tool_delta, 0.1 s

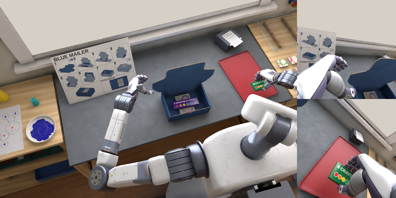R 628 1261 740, 0 100 0, -34 0 94, 50, tips 16 12 124, 21 77 125, 4 77 125, -12 77 121, -27 73 109. L -5 1121 650, 71 64 30, 39 0 -92, 67, tips 15 -6 124, 21 -88 125, 4 -88 125, -12 -88 121, -27 -90 109. Base. Camera 1349, 0 89 46, 100 0 0

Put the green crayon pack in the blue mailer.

R542502472500500500485t500520497i500487498m500496499r500497500l500500500 L500500500500500500499t500500500i500499500m500500501r500500500l500500500 B500500500
